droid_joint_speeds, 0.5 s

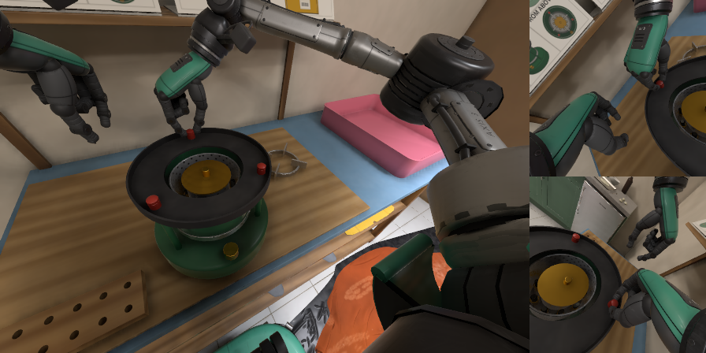R joints 114 42 -92 87 127 -72 -48, 514 -78 234, 0 0 -100, -1 100 0, 4, tips 15 33 124, 16 59 125, 7 45 63, -10 43 56, -22 42 50. L joints 129 42 -96 110 87 -71 51, 499 58 276, 0 0 -100, -94 34 1, 17, tips 15 -25 124, 15 -69 126, 6 -43 74, -10 -40 66, -21 -39 60. Torso joints 218. Base. Head -29 37. Camera 142 -40 451, 60 -38 -70, -47 -88 8

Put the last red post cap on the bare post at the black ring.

[-0.01, 0.00, 0.00, 0.01, 0.00, 0.01, 0.00, 1.00, -0.001, -0.010, 0.003, -0.001, 0.010, 0.003, 0.000, 0.000, 0.000, 0.000, 0.000, 0.000, 0.000, 0.000, 0.000, 0.00, 0.00, 0.00, 0.00, 0.00, 0.00, 0.00, 0.83, 0.000, 0.000, 0.000, 0.000, 0.000, 0.000, 0.000, 0.000, 0.000, 0.000, 0.000, 0.000, 0.000, 0.000, 0.000, 0.000, 0.000, 0.000, 0.000, 0.00, 0.00]
